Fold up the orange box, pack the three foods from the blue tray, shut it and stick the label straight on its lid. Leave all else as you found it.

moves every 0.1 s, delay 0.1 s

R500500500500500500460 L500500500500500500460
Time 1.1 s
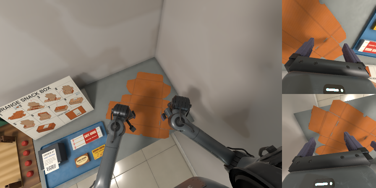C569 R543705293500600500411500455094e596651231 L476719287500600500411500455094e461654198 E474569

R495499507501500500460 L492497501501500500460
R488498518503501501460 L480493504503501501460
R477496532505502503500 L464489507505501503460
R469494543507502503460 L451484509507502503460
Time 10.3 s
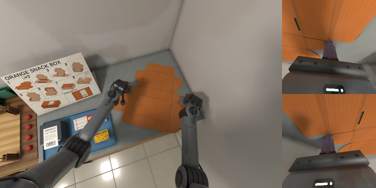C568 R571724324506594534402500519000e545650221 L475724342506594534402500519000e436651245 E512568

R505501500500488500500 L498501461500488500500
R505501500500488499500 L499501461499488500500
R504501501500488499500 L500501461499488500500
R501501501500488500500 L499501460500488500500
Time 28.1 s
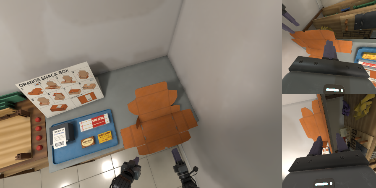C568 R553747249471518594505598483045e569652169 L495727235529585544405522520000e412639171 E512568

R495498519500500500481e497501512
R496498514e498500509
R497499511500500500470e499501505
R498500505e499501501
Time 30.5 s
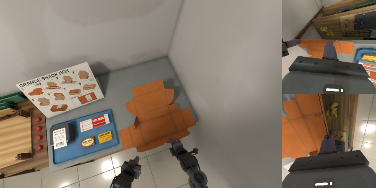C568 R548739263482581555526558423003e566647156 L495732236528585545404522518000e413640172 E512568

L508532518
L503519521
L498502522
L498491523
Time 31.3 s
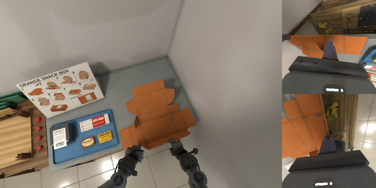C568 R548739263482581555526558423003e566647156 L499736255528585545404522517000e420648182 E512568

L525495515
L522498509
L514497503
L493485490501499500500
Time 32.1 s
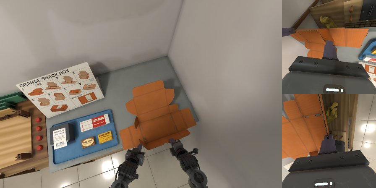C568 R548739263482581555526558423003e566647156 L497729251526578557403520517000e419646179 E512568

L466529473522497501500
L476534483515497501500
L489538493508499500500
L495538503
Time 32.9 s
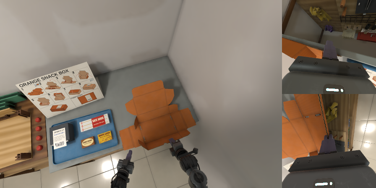C568 R548739263481581555526558423003e566647156 L482755246523559578403514518000e429649182 E512568

L494484513496500500500
L495477509493501500500
L497473509492502500500e464491497
L500470509492502500500e470492499
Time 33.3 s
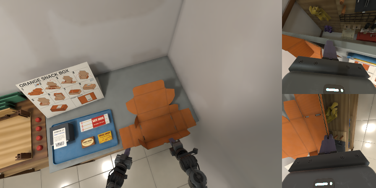C568 R548738263482581556525559423003e566647156 L480747251524565573403516518000e419647182 E512568

L506470508492501499500e478493498
L512472507492501499500
L516473508493501500500
L520475508493501500500
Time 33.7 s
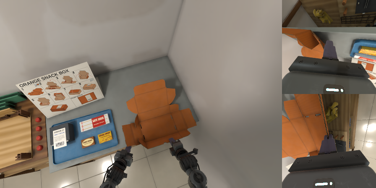C568 R548738263482581556524559423003e565647156 L483735254526573563403519518000e408644181 E512568

R498502498497498498500 L522478508493501499500
R488501497490498496500 L518481507492501499500
R477499496483498495500 L512483505491501500500
R471498497481497494500 L503488501492501500500
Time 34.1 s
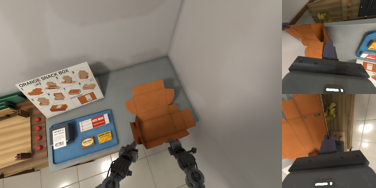C568 R545738263485586549526551418003e564647156 L491725257527580553404521517000e410645181 E512568

R470498497480498493500 L495494497495501499500
R468499495480498493500 L486498494497501500500
R465499494480498494500 L479499492
R465500494480499494500 L474500490499500500500
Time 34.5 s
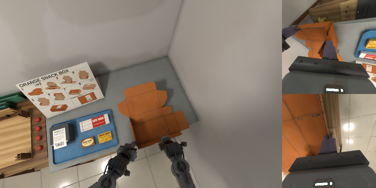C568 R533737262493597523530525408003e560651165 L488723255528584547404522517000e408644181 E512568

R461500493481498494500 L469501488
R467500493484499495500 L472501490
R477501494488499496500 L479501493
R488501497 L491500496
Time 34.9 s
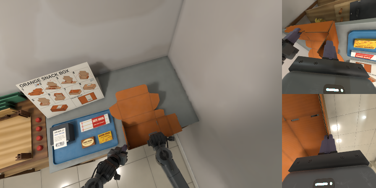C568 R519736259501600500531499405003e557655180 L476723251528584547404523516000e397638178 E512568

R495501498
L500500499
hold
R499501499 L499500500
L493502497
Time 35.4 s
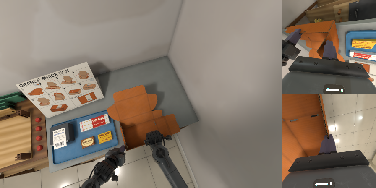C568 R517736259502600497532497405002e556656184 L474723250528584547404523516000e394636178 E512568

L485504494500501500500
L476508490
L472510487500501500500e477485504
L476511480
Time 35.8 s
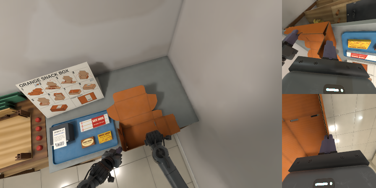C568 R516736259502600497532496405002e556656184 L468724248528584547404523517000e389633178 E512568

L486509475500501500500
L502503470499505502500
L514497472498509505500
L520494486497515508500
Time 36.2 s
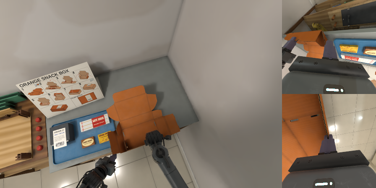C568 R516736259502600497532496405002e556656184 L462728237529585545405522521000e385628176 E512568

L521494499496520511500
L519493507495522512500
L519493508495522512510
L514495514495522512500
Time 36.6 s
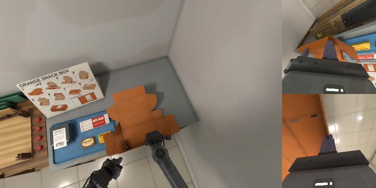C568 R516736259502600497533496406002e556656184 L471725235526591532412510546000e388632180 E512568

L509497521495522512534
L499500531495521511500
L491502539496519510540
L487502543496518510540
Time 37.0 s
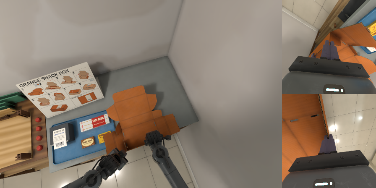C568 R516736259502600497533496406002e556656184 L475724244518597517431500572012e392641190 E512568

L486502543496518509540
L486503542496518509540
L487503540496517509539
L490502534497514508500
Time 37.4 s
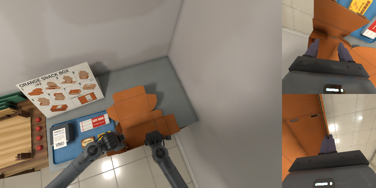C568 R516736259502600497533496406002e556656184 L468725263507599508454496589070e406648195 E512568

L493501524498510506500
L496501512499505503500
L499500503
hold
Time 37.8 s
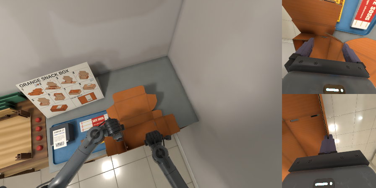C568 R516736259502600497533496406002e556656184 L465726274499600504469496595094e415653202 E512568

hold
L499507499
L497514498500499500500
L496515497
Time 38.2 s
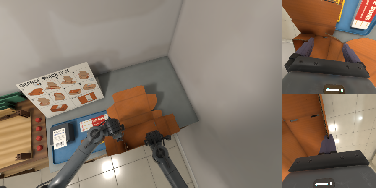C568 R516736259502600497533497406002e556656184 L465727274499600504469496595094e414653202 E512568

L498513497
L502507494
L506500491
L508498487
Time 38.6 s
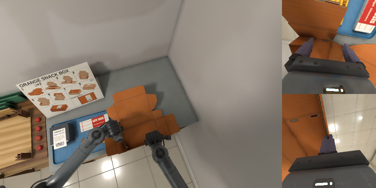C568 R516736259502600497533497406002e556656184 L464732272499600504468496595094e411652204 E512568

L509499485499500500494
L510501485499500500500
L510503487500500500480
L509505489
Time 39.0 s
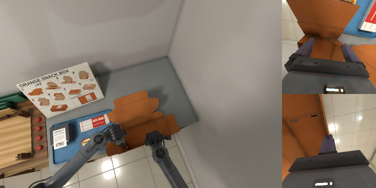C568 R516736259502600497533496406002e556656184 L468731267498600505468495595094e408651204 E512568

R500501500499500500523 L509507492499500499469
L508508493497500499500
L506508495495500498490
R500500500 L504508496496500498500
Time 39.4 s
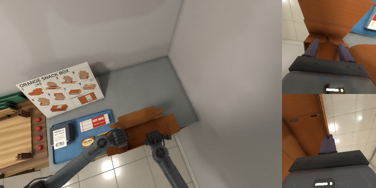C568 R516736259502600496533496406009e556656184 L471732264498600504468496595063e407651205 E512568

L502509497497500499500
hold
R501496500 L501509498
R501479500
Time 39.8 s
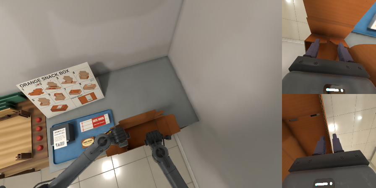C568 R516737259502600496533495406025e555656184 L472732263500600500467499594061e412652203 E512568

R501464499
R501473499
hold
hold
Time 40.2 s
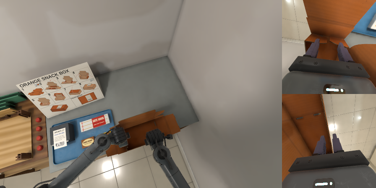C568 R516726259502600496533496406025e558655183 L472732263500600500467499594060e412652203 E512568

hold
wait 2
R502499500
hold
R502500499
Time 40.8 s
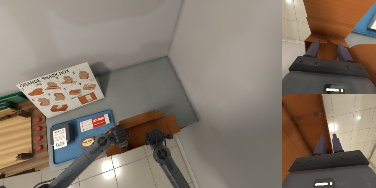C568 R516725259502600496533496406025e558656183 L472732263500600500467500594060e412652203 E512568

hold
hold
hold
R501500500
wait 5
Re501501504
